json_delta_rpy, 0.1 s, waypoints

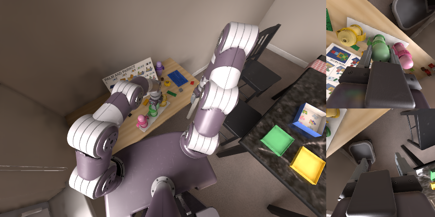R 334 -387 248, 0 0 -100, 0 -100 0, 80. L 416 -111 187, -1 1 -100, -70 71 1, 48. Base. Camera 3 -23 937, 44 -15 -89, -32 -95 0

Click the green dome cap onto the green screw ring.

{"right": {"position": {"x": 0.4, "y": -0.7, "z": -0.5}, "rotation": {"roll": -0.1, "pitch": 0.0, "yaw": 0.0}}, "left": {"position": {"x": 0.1, "y": -0.1, "z": 0.2}, "rotation": {"roll": -0.5, "pitch": -0.1, "yaw": 0.5}, "grip": 0.41}, "base": {"forward": -0.1, "left": 0.0, "turn_left": 0.0}}
